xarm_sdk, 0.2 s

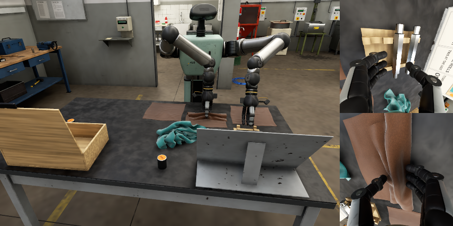R 463 32 26, 26 -2 -97, -96 12 -26, 42, tips 0 -31 145, 23 29 146, 0 29 147, -23 29 146. L 664 235 79, 44 -5 -89, 89 -9 45, 42, tips 0 31 145, 23 -29 147, 0 -29 147, -23 -29 146. Base. Camera 1679 -106 666, -88 -7 -46, -6 100 -3
right.set_servo_cartesian([463.0, 31.6, 25.6, -164.8, 0.8, -96.9])
right.set_gripper_position(284)
right.move_thumb(0.0, -31.0, 144.8)
right.move_index(23.0, 29.4, 146.1)
right.move_middle(0.0, 28.8, 146.5)
right.move_ring(-23.0, 29.5, 146.4)
left.set_servo_cartesian([664.3, 234.9, 79.3, 153.5, 0.5, 84.2])
left.set_gripper_position(284)
left.move_thumb(0.0, 30.8, 144.8)
left.move_index(23.0, -29.0, 146.7)
left.move_middle(0.0, -29.0, 146.6)
left.move_ring(-23.0, -29.1, 146.3)
base.move(0.0, 0.0, 0.0)

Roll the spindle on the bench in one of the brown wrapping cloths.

right.set_servo_cartesian([463.7, 30.6, 24.1, -164.4, 0.8, -97.2])
right.set_gripper_position(289)
right.move_thumb(0.0, -31.2, 145.0)
right.move_index(23.0, 30.0, 146.3)
right.move_middle(0.0, 29.5, 146.8)
right.move_ring(-23.0, 29.3, 146.7)
left.set_servo_cartesian([664.4, 234.8, 78.8, 153.5, 0.4, 84.2])
left.set_gripper_position(281)
left.move_thumb(0.0, 30.6, 144.8)
left.move_index(23.0, -29.3, 146.7)
left.move_middle(0.0, -28.8, 146.6)
left.move_ring(-23.0, -29.2, 146.3)
